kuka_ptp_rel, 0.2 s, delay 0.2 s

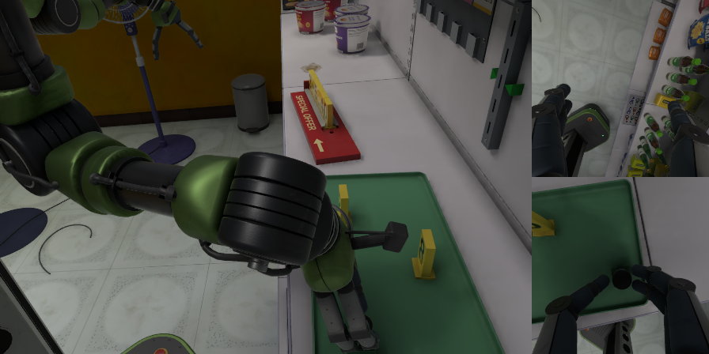R joints 76 -9 111 42 -101 64, 252 -551 1024, 18 -29 -94, -76 -65 5, 29, tips 0 -23 146, 12 23 146, -12 23 147. L joints 33 29 66 41 -74 106, 640 496 1054, 14 3 -99, 82 -56 10, 126, tips 0 75 145, 12 -74 147, -12 -74 147. Torso joints 841. Base. Camera 7 -724 1438, 50 65 -57, 75 -66 -10

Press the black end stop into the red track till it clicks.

R: GRIP(15.7)
R: SET_thumb({thumb_x 0.0, thumb_y 3.5, thumb_z 0.0})
R: SET_index({index_x 0.0, index_y -2.7, index_z 0.0})
R: SET_middle({middle_x 0.0, middle_y -0.1, middle_z 0.0})
